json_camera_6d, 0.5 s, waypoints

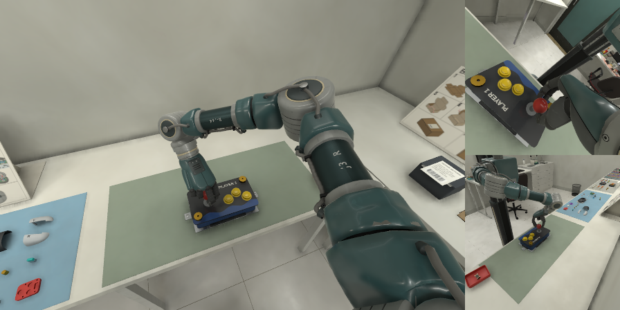R -75 116 606, 0 70 72, 55 60 -59, 30, tips 9 24 124, 24 68 125, 6 69 126, -10 43 56, -22 42 51. Base. Head -20 46. Camera 614, 0 -69 -72
{"arm": {"position": [-0.075, 0.116, 0.606], "rotation": [0.837, -0.393, 0.379, 0.547, 0.597, -0.587], "gripper": 0.030, "thumb": [0.009, 0.024, 0.124], "index": [0.024, 0.068, 0.125], "middle": [0.006, 0.069, 0.126], "ring": [-0.010, 0.043, 0.056], "little": [-0.022, 0.042, 0.051]}, "base": [0.000, 0.000, 0.000], "head": [-0.351, 0.799]}

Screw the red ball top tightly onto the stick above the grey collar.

{"arm": {"position": [-0.075, 0.108, 0.597], "rotation": [0.838, -0.392, 0.379, 0.545, 0.598, -0.587], "gripper": 0.044, "thumb": [0.014, 0.017, 0.124], "index": [0.024, 0.075, 0.125], "middle": [0.006, 0.076, 0.126], "ring": [-0.010, 0.041, 0.065], "little": [-0.021, 0.039, 0.056]}, "base": [0.000, 0.000, 0.000], "head": [-0.352, 0.799]}
